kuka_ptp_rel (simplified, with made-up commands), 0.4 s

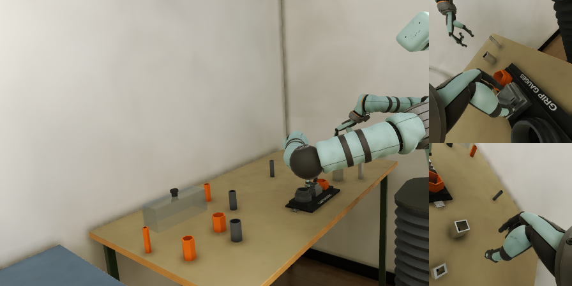R joints 46 77 -28 126 86 -83 65, 494 -256 147, -1 0 -100, 96 28 0, 31, tips 13 9 105, 13 69 105, 5 36 62. L joints 71 51 -61 100 112 -66 -16, 492 61 63, 2 -1 -100, -1 100 -1, 26, tips 14 -13 104, 13 -64 105, 5 -38 53. Torso joints 177. Base. Camera -72 1208 507, 66 -72 -20, -75 -66 -8

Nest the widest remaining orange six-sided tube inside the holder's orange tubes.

R: PTP_REL {A1 10.30, A2 -9.27, A3 -12.39, A4 3.59, A5 -5.17, A6 -20.64, A7 33.98}
R: GRIP(28.7)
R: SET_index({index_x 0.0, index_y 1.3, index_z 0.0})
L: PTP_REL {A1 1.73, A2 2.83, A3 1.07, A4 1.68, A5 2.29, A6 -1.28, A7 2.44}
L: GRIP(36.0)
L: SET_thumb({thumb_x -0.5, thumb_y 6.4, thumb_z 0.0})
L: SET_index({index_x 0.0, index_y -6.3, index_z 0.0})
L: SET_middle({middle_x 0.0, middle_y -0.3, middle_z 5.5})
